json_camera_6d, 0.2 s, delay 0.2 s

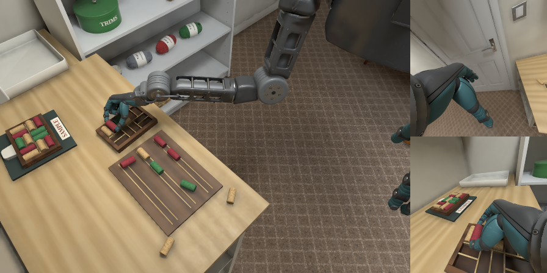R -317 -47 980, -45 84 31, -76 -54 37, 28, tips 15 15 125, 15 72 125, 6 44 64, -10 42 56. L 277 45 411, -11 56 82, 35 -75 57, 96, tips 15 12 123, 21 -106 124, 4 -106 125, -13 -107 122. Base. Camera 817, -1 -58 -82
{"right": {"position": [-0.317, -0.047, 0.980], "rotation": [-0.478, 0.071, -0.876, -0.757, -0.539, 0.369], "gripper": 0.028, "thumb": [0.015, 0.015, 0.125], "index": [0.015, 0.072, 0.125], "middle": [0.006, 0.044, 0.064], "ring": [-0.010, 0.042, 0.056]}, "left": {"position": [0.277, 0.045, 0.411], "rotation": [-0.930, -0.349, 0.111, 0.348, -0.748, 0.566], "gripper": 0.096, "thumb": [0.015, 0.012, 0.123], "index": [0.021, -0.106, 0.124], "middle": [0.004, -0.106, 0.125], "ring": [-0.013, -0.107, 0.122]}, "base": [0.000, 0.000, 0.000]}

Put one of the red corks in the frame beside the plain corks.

{"right": {"position": [-0.317, -0.048, 0.981], "rotation": [-0.477, 0.071, -0.876, -0.754, -0.546, 0.367], "gripper": 0.013, "thumb": [0.016, 0.025, 0.124], "index": [0.016, 0.062, 0.124], "middle": [0.006, 0.044, 0.064], "ring": [-0.010, 0.042, 0.056]}, "left": {"position": [0.277, 0.044, 0.411], "rotation": [-0.930, -0.350, 0.111, 0.349, -0.748, 0.564], "gripper": 0.096, "thumb": [0.015, 0.012, 0.123], "index": [0.021, -0.106, 0.124], "middle": [0.004, -0.106, 0.125], "ring": [-0.013, -0.107, 0.122]}, "base": [0.000, 0.000, 0.000]}
